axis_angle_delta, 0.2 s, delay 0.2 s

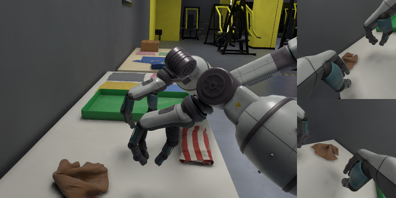R 788 53 110, 13 6 -99, 96 23 14, 16, tips 22 39 153, 29 74 154, 6 76 154. L 726 270 114, 15 -4 -99, -98 11 -15, 16, tips 22 -39 153, 30 -75 155, 6 -76 154. Base. Camera 701 849 465, 6 -95 -32, -100 -7 2

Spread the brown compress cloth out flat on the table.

right position: 5.0 3.1 0.0; rotation: -0.23 -0.61 0.76 3.0; gripper: 1.6; thumb: 0.0 0.1 0.0; index: 0.0 0.1 0.0; middle: 0.0 0.1 0.0
left position: 3.4 3.9 0.0; rotation: 0.48 -0.86 -0.16 2.4; gripper: 1.6; thumb: 0.0 0.0 0.0; index: 0.0 -0.1 0.1; middle: 0.0 0.0 0.0
base: 0.0 0.0 0.0
